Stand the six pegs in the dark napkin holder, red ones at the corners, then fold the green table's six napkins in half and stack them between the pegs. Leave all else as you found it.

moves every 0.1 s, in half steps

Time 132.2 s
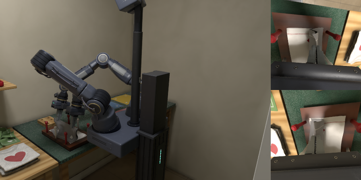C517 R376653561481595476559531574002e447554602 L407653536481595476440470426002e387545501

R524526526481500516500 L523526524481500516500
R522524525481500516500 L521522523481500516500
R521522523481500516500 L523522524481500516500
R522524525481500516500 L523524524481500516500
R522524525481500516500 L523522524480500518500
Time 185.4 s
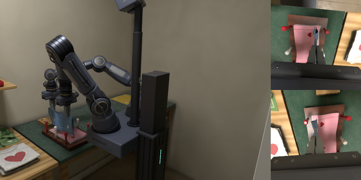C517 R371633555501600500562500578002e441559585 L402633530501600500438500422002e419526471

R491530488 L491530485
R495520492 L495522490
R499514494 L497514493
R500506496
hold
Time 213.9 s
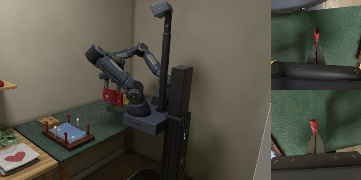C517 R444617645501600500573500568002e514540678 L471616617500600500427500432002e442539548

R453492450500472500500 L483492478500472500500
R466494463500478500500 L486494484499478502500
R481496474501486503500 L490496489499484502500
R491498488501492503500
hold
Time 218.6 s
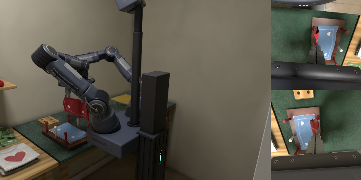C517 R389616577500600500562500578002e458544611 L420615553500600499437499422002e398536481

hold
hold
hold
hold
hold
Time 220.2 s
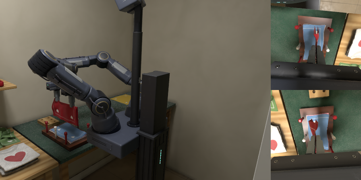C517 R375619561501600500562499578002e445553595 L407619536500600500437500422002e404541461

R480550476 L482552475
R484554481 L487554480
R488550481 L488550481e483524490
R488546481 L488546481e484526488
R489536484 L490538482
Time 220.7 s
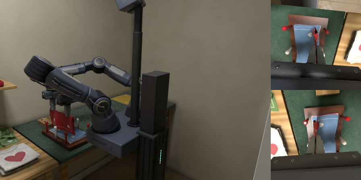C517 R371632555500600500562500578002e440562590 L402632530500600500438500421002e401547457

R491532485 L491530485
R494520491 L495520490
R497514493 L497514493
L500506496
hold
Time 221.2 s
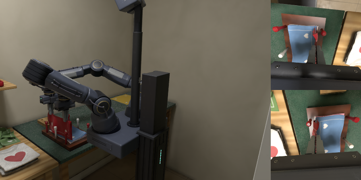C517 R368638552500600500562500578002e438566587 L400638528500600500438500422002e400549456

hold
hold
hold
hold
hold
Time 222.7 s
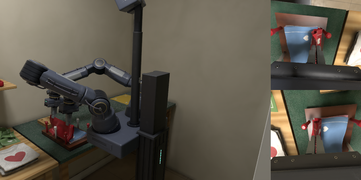C517 R371646556491599490561513578002e441564600 L403646531492599490438487422002e389552471

R520524524482500515500 L521524523482500515500
R520520524482500515500 L521522523482500515500
R521520523482500515500 L521522523482500515500
R520522524482500515500 L523520524482500515500
R522522525482500515500 L523520524482500515500
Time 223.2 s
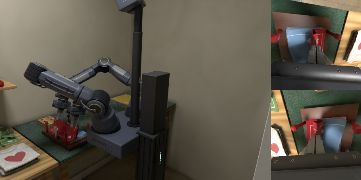C517 R376653562479594474559533574002e448564616 L407652537479594474441466426002e379559498

R522520525481500516500 L523520524481500516500
R522518525481500516500 L523520524481500516500
R522518525480500518500 L523518524481500516500e507542607
R520518524478500517500 L523518524478500517500
R521518523477500519500 L521518523477500519500
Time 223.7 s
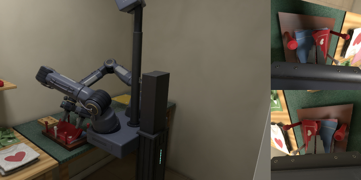C517 R381658569467584458552554566002e456569632 L412658543466584458448446434002e380569527

R518516520477500519500 L520514521478500517500
R516510517480500518500 L517510515481500516500
R510506511484500514500 L513506510484500514500
R507504507489500510500 L509504505488500509500e527510545
R503502502494500506500 L505502503493500503500
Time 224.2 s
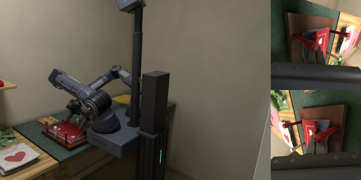C517 R384661573456572445544570556002e466582645 L416660547456571445456430444002e387575545

hold
hold
hold
R500498500500500500514 L501498498500500500514
hold
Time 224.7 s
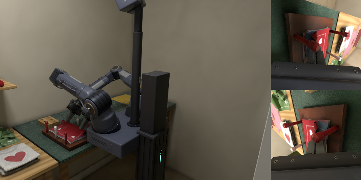C517 R384661573456570444543571555002e466583646 L416661548456571445456429445002e388574547

hold
hold
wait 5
L501500498
R500500496 L499500497
L498500496
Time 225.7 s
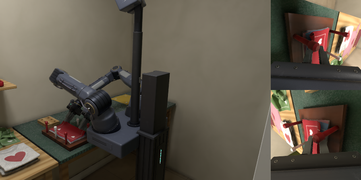C517 R384661573456570444543571555016e466583646 L416661548456570444456429445016e388575546

R500500496
hold
hold
R505492503 L507492504e507490504
R509486508 L511486509e515476509
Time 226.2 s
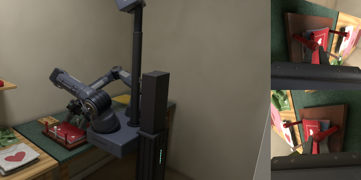C517 R384660573456570445543571555016e466583646 L416660548456571444456429445016e388574546

R515478514 L515480514e524466515
R517476518 L516476517e522470514
R516474519 L517474518
R516474517 L516476517
R512478515 L512478515
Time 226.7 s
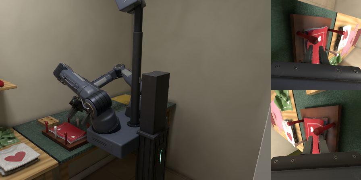C517 R388654578456570445543571555016e472580649 L420654552456571445456429445016e393567550

R511484509 L510484511
R507492504
hold
L501498498
hold
R503496499 L503496499
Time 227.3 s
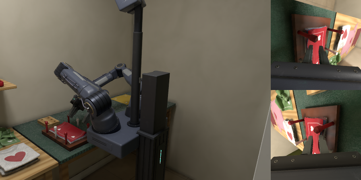C517 R389653579456570444543571555016e474579650 L421653554456570444456429445016e394566550

R509486508 L511486509e515482507
R518472520501502498500 L518474520e529466513
R530458535 L527460533503502499500e534462514
R534452547502506497500 L530454539504504498500e537456509
R531460557507514493500 L519460542509514494500e534452498
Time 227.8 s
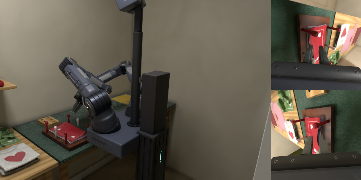C517 R395645587455572447547569555016e483573653 L426644561456572447454431445016e401558553

R525470562512522488529 L505470541512522488529e518458485
R521480562514528485500 L491482537514528485500e495472474
R518486565516532482500 L484488537517532484500e483482466
R518490565516532482500 L482490536515532483500
R520490564514532481500 L482490536514532481500
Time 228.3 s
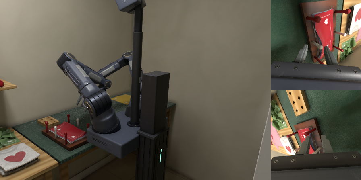C517 R400641604455584469569555548037e490554648 L423640571455584468432445452045e401551546

R521490562513532480500 L483488539513532480500
R521488562513532480500 L480490540512534481500
R522488563511534479500 L481490542510534480500
R523492561511534479500e501476479 L480492544510534480500
R522498563508534479500e498486487 L477498549508534479500
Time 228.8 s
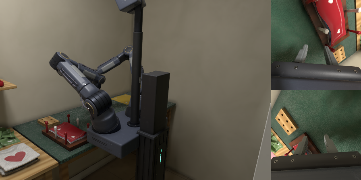C517 R405638620465593489589536528045e491543640 L418638583465593489412463471045e394550536

R522506567506534483500 L474506554506534483500
R523512570502536485500 L472512560504536486500e473536495
R524516571502538485500 L472516565504538486500
R524518569502538485500 L472518565502538485500
R522518567501536487500 L471518567501538487500
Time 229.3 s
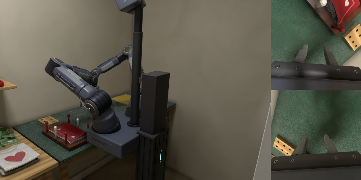C517 R411642639477597500597523498045e491542639 L410642599477597500403477501045e388558534

R523518566499536486500 L471518569498538487500
R524518564499538486500 L472518572498536487500e489552526
R522518563499538486500 L472518577499538486500e492558532
R521518562497538486500 L470518575498538487500e499556537
R520518559496536488500 L473516575496538488500e511552547
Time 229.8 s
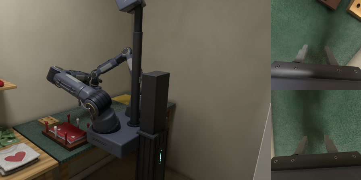C517 R416647655490599503594511466045e488546641 L402647618489599504406489533045e386570541

R522518560494538487500 L474518580496538488500e521554558
R521520558494538487500 L473520582496538488500e530560566
R517522553495536490500 L473522578495536490500
R511528547496530491500 L475528567495532492500
R504530535499522494500 L478530555499524497500
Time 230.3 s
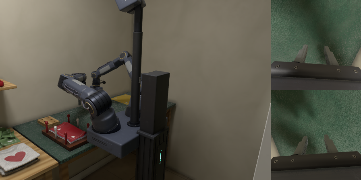C517 R420654669500600500580500439045e484554645 L395653637500600500420500560045e394584558

R499528525499514497500 L481528538500516500500
R495522516500510500500 L487522525502510501500
R499512506 L495512511
R500504500502502501500 L499504502
hold
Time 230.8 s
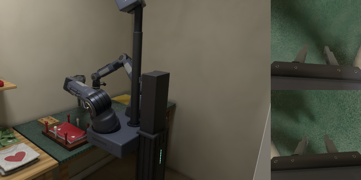C517 R419658673500600500576500435045e481559646 L393658642500600501424500565045e401590564

hold
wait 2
R499496497
hold
L499496497
hold
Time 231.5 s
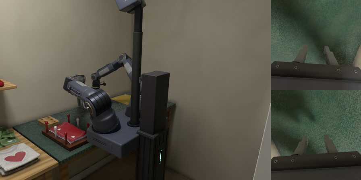C517 R419658673500600500576500435045e481558646 L393657642500600501424499565045e400590564

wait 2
B500499500
B502492498
B504483496
B506472494
B507463493
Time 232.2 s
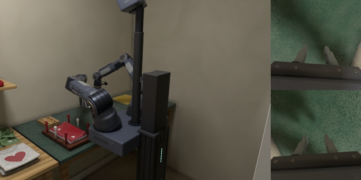C517 R423658679501600500575500434045e485559652 L396657649500600501425500566045e403590571

B509455491
B510448489
B511442487
B512436486
B513431486
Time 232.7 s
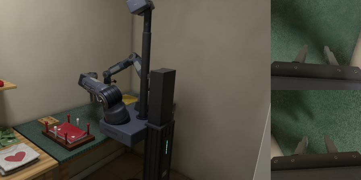C517 R441657706501600500572500431045e502558677 L414657677500600501427500569045e418590599

B514428485
B514427485
B514427484
B514428485
B513433486
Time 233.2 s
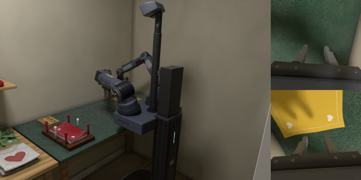C517 R469658743500600500569500427045e528558710 L439657715500600501431500573045e439590636

L499498494500500500500 B513436487
B511442488
B510448489
B508457490
B507464492
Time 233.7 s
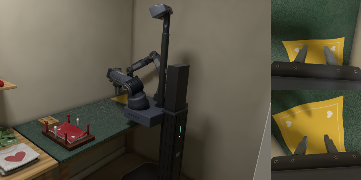C517 R491658769500600500565500424045e548558734 L461657743500600500434500575045e457590664

B506473494
B504483496
B502492498
R499498494
hold
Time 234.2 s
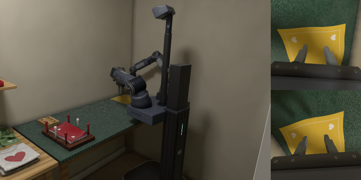C517 R497658776500600500565500424045e554558741 L466657751500600500435500576045e462590672

hold
hold
hold
hold
hold
R496512502500494500500 L501512494500494500500
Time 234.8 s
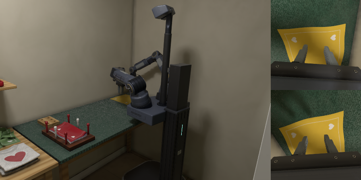C517 R497658776500600500565500424045e554558741 L467657751500600500435500576045e462590672

R491528506500486500500 L504530490500486500500
R488546509500480500500 L506548487500480500500
R485552509500478500500 L507552488500478500500
R490552505502484501500 L506554490500484500500
R494546501502492501500 L502548492
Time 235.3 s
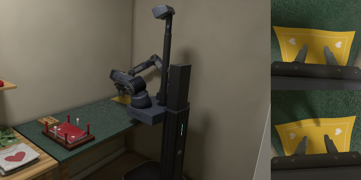C517 R494669779501600500575499434045e551568743 L468669749500600500425500566045e461594672

R498536499 L501538494500498500500
R498526499 L500526496
R501512498 L499512497
hold
hold
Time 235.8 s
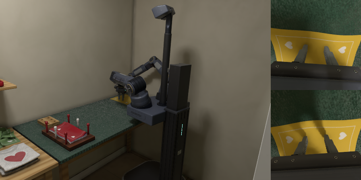C517 R494675779500600500576500435045e549572744 L468675748500600500424500565045e462598672

L501498498
R499498497
hold
hold
hold
R501498498
hold
hold
R501498498
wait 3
R499502497 L501502498
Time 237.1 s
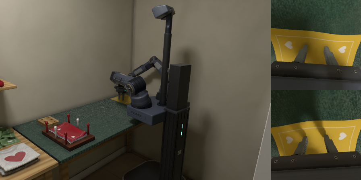C517 R494675779500600500576500435045e549572744 L468675749500600500424500565045e462598672

R499504497 L501504498
R501506498 L501506498
R501504498 L499506497
R501506498 L500506496
R499506497 L500504496
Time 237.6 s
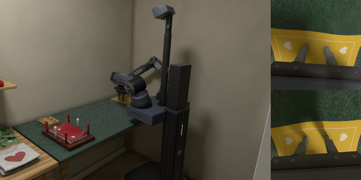C517 R494676779500600500576500435045e549573745 L468677749500600500424500565045e462599673

R499506497 L499506497
R499506497
hold
R499506497500500500495 L500504496500500500495
hold
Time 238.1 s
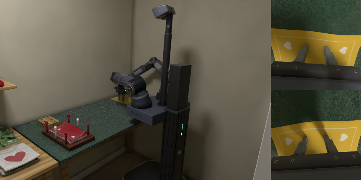C517 R494677779500600500576500435045e549573745 L468677749500600500424500565045e462599673

R499504497 L500506496
hold
hold
R502502497 L499504497
R500502496500500500494 L499504497500500500494
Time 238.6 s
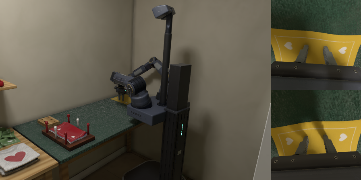C517 R494677779500600500576500435041e549573745 L468677749500600500424500565041e462599673

hold
R499504497
hold
R499504497500500500495 L500504496500500500495
hold
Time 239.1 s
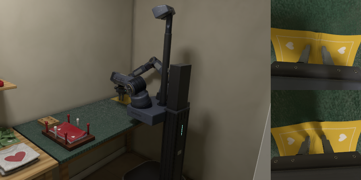C517 R494677779500600500576500435031e549573745 L468677749500600500424500565031e462599673

hold
L500506496
R502504497500500500494 L500506496500500500494
hold
L499504497
hold
R502504497500500500495 L499504497500500500495
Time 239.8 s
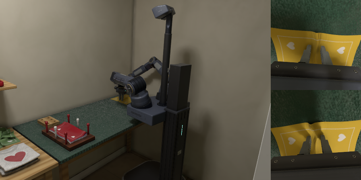C517 R494677779500600500576500435021e549573745 L468677749500600500424500565021e462599673

hold
R499504497500500500497 L500504496500500500497
hold
R499504497500500500496 L500506496500500500496
hold
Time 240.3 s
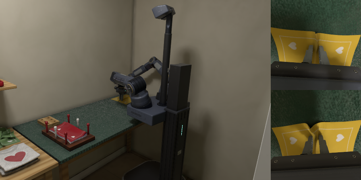C517 R494677779500600500576500435016e549573745 L468677749500600500424500565016e462599673

L499504497
hold
R502504497500500500494 L499504497500500500495
hold
L500506496500500500497
L500504496
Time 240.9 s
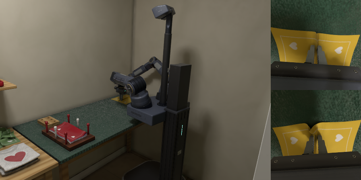C517 R494677779500600500576500435010e549573745 L468677749500600501424500565007e462599673

R501504498500500500497 L500504496500500500497
hold
L500506496500500500505
hold
L500504496498500499495
hold
